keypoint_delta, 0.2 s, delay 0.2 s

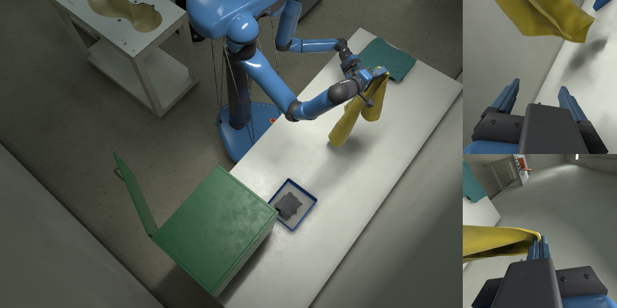R 543 1126 831, 85 12 52, 10 -99 6, 3. L 626 1584 1128, 32 9 -94, -41 91 -5, 81. Base. Camera 2608, -3 92 40, 100 3 0

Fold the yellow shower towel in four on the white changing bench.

R500500500500495500499504500 L485516474503486496536518519 B500500500
